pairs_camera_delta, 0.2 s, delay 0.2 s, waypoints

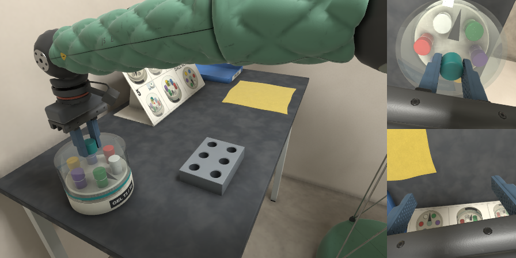R 121 -268 882, 3 85 53, -37 50 -78, 110. L -235 40 579, 3 85 53, -47 48 -74, 29. Base. Camera 474, -3 -85 -53

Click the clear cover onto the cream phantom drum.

R: position x=+1 y=+0 z=+0 rotation rx=+0.0 ry=+0.0 rz=+0.0 | L: position x=+0 y=+5 z=+3 rotation rx=-0.2 ry=+0.0 rz=+0.0 grip=-29
